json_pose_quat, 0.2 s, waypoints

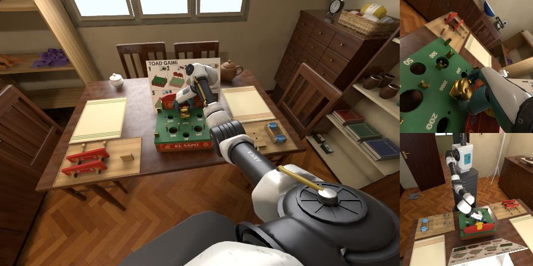R 642 -290 135, 12 -6 -99, 43 90 0, 38, tips 14 22 124, 24 72 125, 6 77 126, -10 43 56, -22 42 51. Base. Head -30 48. Camera 79 -44 684, 55 -33 -77, -50 -87 2
{"arm": {"position": [0.642, -0.290, 0.135], "rotation": [0.067, 0.218, 0.974, -0.017], "gripper": 0.038, "thumb": [0.014, 0.022, 0.124], "index": [0.024, 0.072, 0.125], "middle": [0.006, 0.077, 0.126], "ring": [-0.010, 0.043, 0.056], "little": [-0.022, 0.042, 0.051]}, "base": [0.000, 0.000, 0.000], "head": [-0.523, 0.840]}

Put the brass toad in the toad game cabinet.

{"arm": {"position": [0.640, -0.291, 0.134], "rotation": [0.039, 0.220, 0.975, 0.012], "gripper": 0.023, "thumb": [0.015, 0.048, 0.116], "index": [0.022, 0.063, 0.123], "middle": [0.006, 0.060, 0.120]}, "head": [-0.521, 0.840]}
